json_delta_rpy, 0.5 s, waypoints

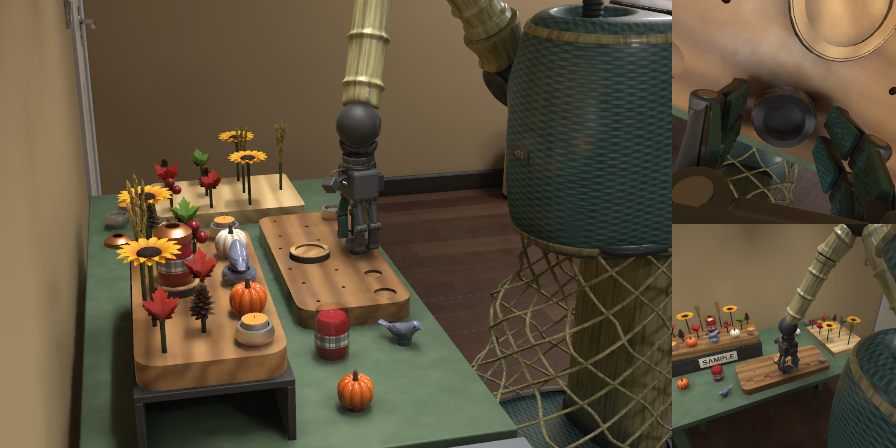R 567 -13 73, 0 0 -100, 0 -100 0, 68. Camera 1276 1543 746, -37 -86 -35, -92 39 0

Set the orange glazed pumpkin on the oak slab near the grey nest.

{"arm": {"position": {"x": 0.4, "y": 0.6, "z": 45.5}, "rotation": {"roll": 0.0, "pitch": 0.1, "yaw": 0.0}}}
